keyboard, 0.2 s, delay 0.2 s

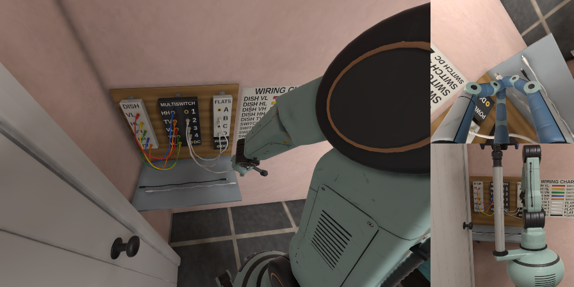R 120 547 419, 8 88 47, -87 29 -40, 0, tips 0 -3 143, 9 3 145, -9 2 145. Base. Head -25 43. Camera 1544, 0 69 73, 100 0 0

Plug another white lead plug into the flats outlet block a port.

> d4 r29 w17 i4 q7 z35
